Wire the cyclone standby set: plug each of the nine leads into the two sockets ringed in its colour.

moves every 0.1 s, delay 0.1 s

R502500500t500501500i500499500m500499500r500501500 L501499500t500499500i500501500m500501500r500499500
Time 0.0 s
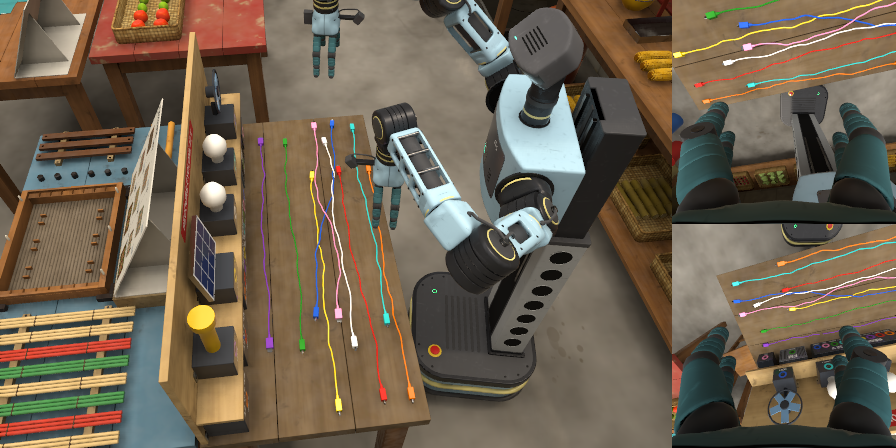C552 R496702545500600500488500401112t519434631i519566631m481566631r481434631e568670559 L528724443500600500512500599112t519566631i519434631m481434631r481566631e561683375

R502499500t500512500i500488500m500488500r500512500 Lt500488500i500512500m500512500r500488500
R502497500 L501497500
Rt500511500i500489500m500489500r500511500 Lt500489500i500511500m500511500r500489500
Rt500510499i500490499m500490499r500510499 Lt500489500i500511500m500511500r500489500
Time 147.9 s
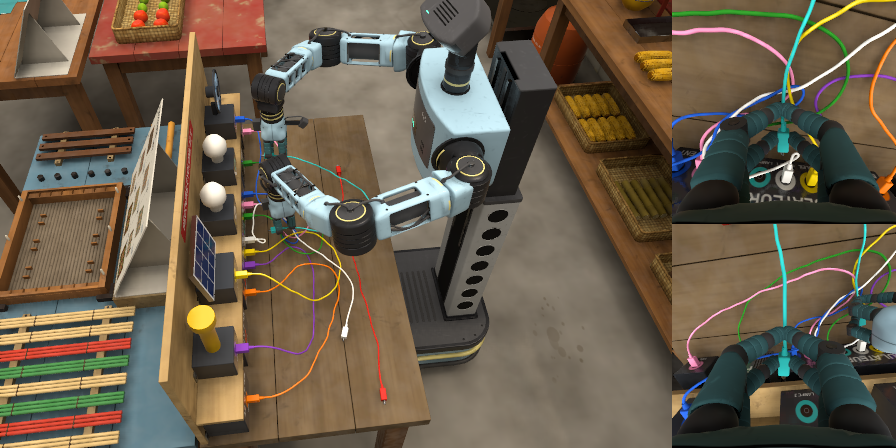C552 R460761516501600501502501400000t519496630i519504632m481511631r481489630e496721581 L463792479501600500525499403000t519502630i519494632m481488631r481511630e510719421

R485500492499492501500 L485504505500509501500
hold
R499499500
hold
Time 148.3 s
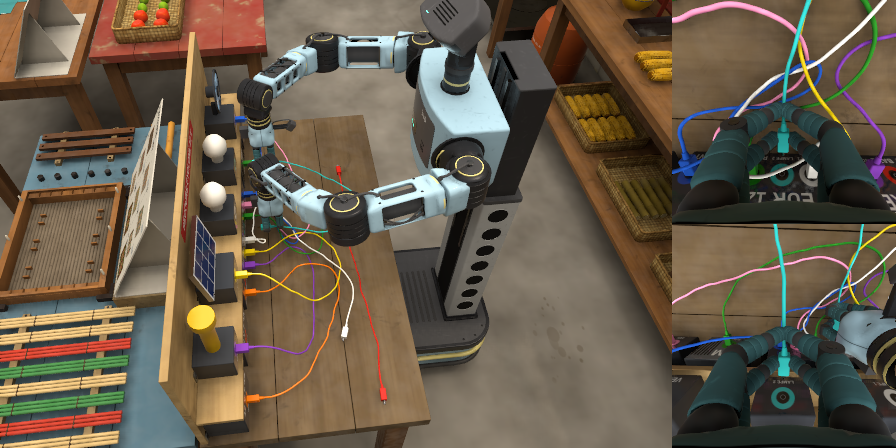C552 R453761511501600500514500401000t519496630i519504632m481511631r481489630e494719574 L457795482501600500512500401000t519502630i519494632m481488631r481511630e507720427

R501499500500500501500
hold
L501500500
R500500500500501500500 L499504500
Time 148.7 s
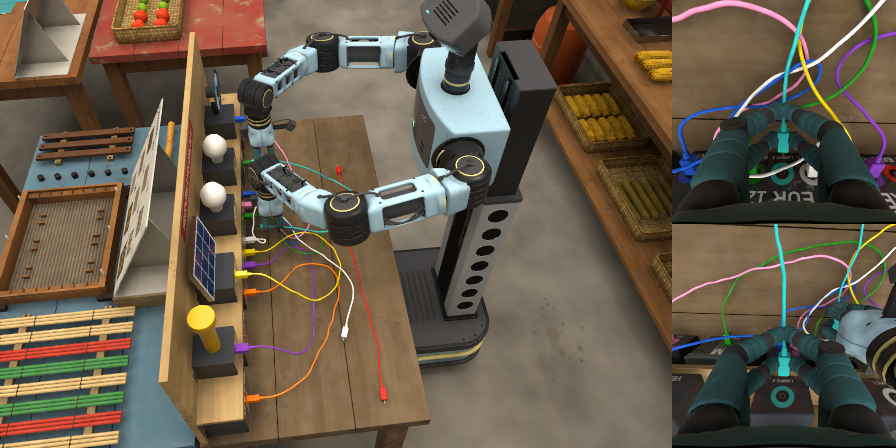C552 R453760511500600500514500401000t519496630i519504632m481511631r481489630e494719574 L457794482500600500512500401000t519502630i519494632m481488631r481511630e507720427

R498499500500502500500 L497509499
R496499499 L494510499
R494499499 L491507499
R492500499 L488502498
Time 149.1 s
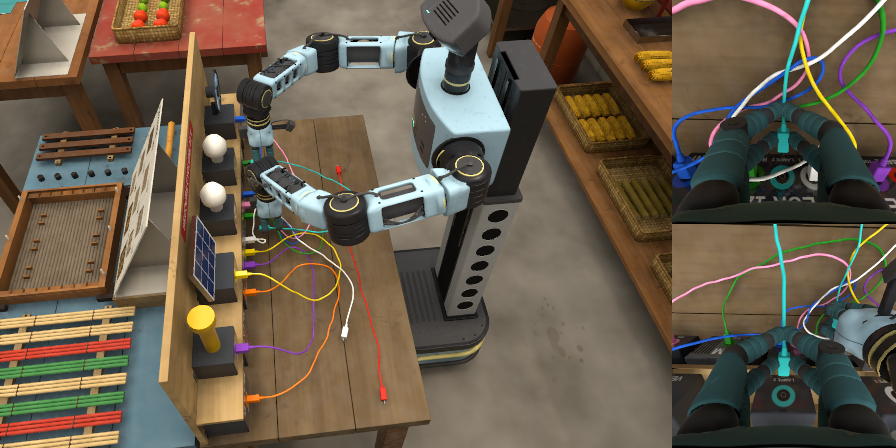C552 R452760511500600500513500401000t519496630i519504632m481511631r481489630e494719574 L456797482500600500512500401000t519502630i519494632m481488631r481511630e507721428

R491500499 L486499498
R490499499500500501500 L488495498
R490499499 L492492499
R491499499 L496491500500500501500
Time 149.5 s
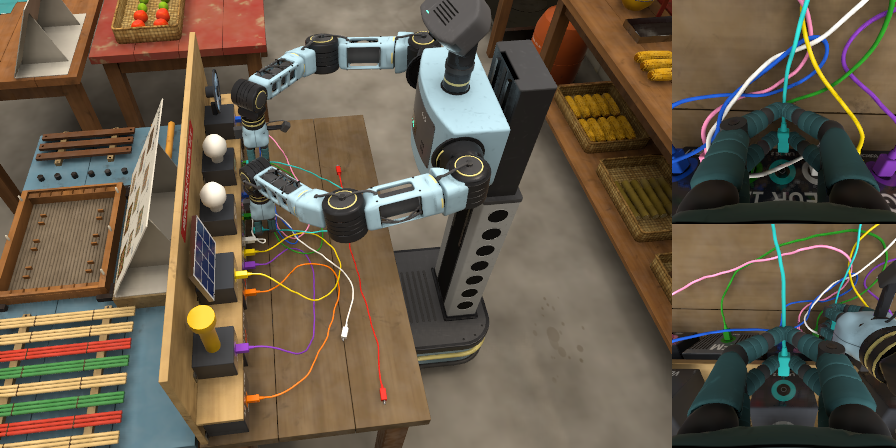C552 R449761511500600500512500401000t519496630i519504632m481511631r481489630e494719572 L451797481500600500512500401000t519502630i519494632m481488631r481511630e506722431

R493499499 L498492500
hold
hold
hold
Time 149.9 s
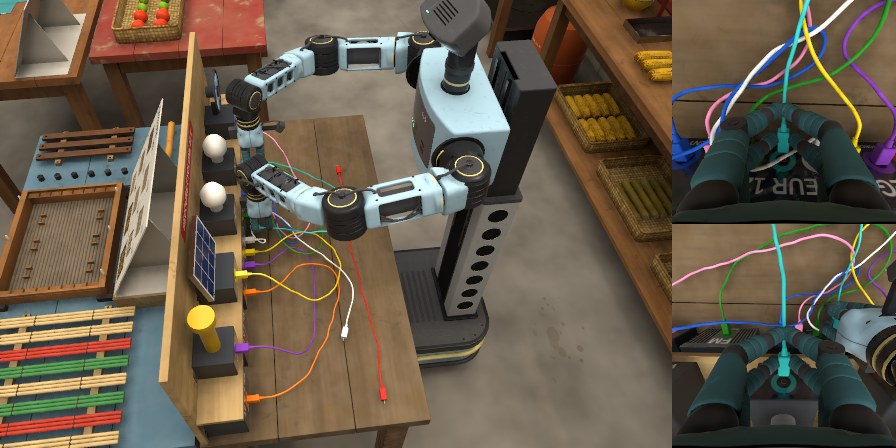C552 R446760510500600500513500401000t519496630i519504632m481511631r481489630e494718569 L450795481500600500512500401000t519502630i519494632m481488631r481511630e506721432

hold
L501499500
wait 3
R499499500 L499499500
R496499500 L496499499
R493499500 L493499499
R491499499 L491499499
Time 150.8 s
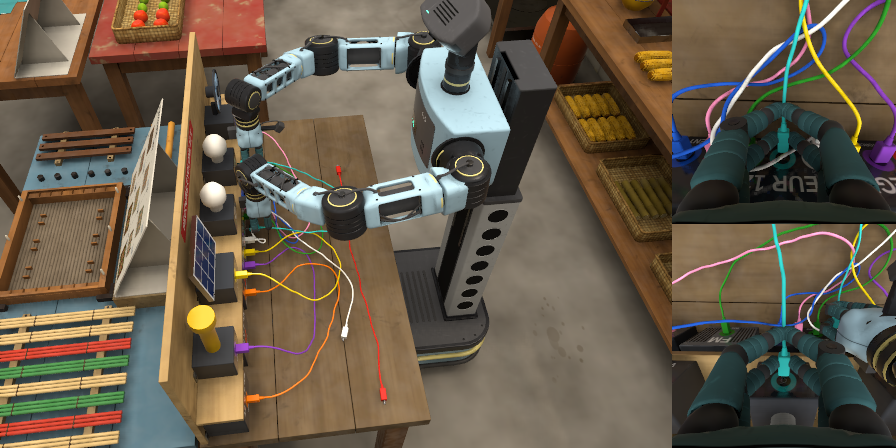C552 R445760510499600500513500401000t519496630i519504632m481511631r481489630e494718569 L449795481500600500512500401000t519502630i519494632m481488631r481511630e506722432

R489499499 L489499499
R488499499 L488499498
R488500499 L487500498
R488501499 L487501498
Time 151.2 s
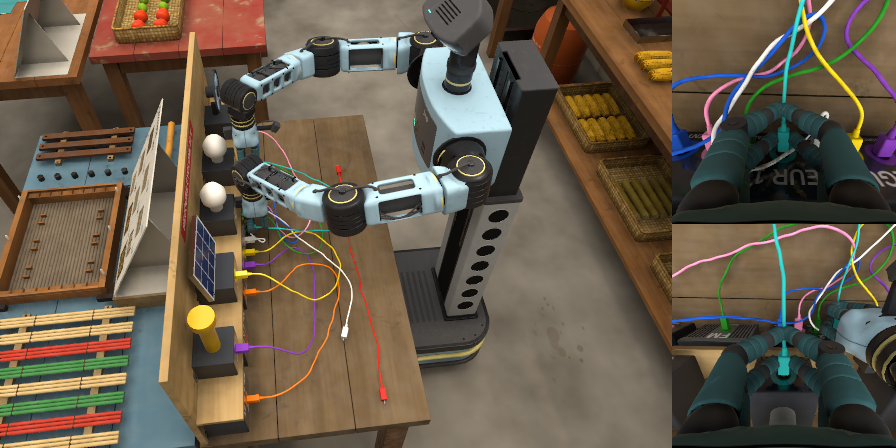C552 R443760510500600500513500401000t519496630i519504632m481511631r481489630e494717565 L447794481500600500512500401000t519502630i519494632m481488631r481511630e506722435

hold
hold
hold
R497500500i500453451m500454459r500545459 L496502499t500468474i500546453m500545459r500455459
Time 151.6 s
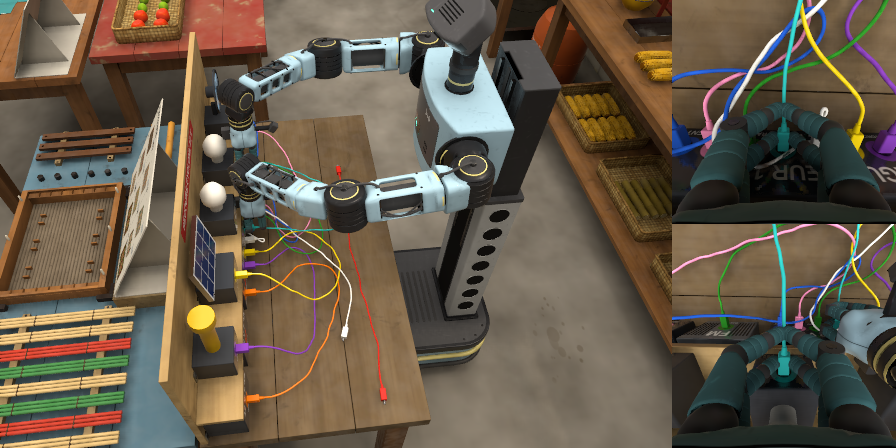C552 R441760510500600500513500401000t519496630i519504632m481511631r481488630e494717563 L446794481500600500512500401000t519502630i519494632m481488631r481511630e505723438

R501500500t500524483i500462467m500463472r500537472 L500502500t500477483i500538468m500537472r500463472
R501500501t500503496i500489490m500485492r500515492 L501502500t500498496i500512491m500515492r500486492
R501500501t500488501i500511499m500505500r500495500 Lt500514501i500490499m500496500r500505500
Rt500485501i500516499m500508500r500493500 Lt500516502i500487500m500493501r500508501
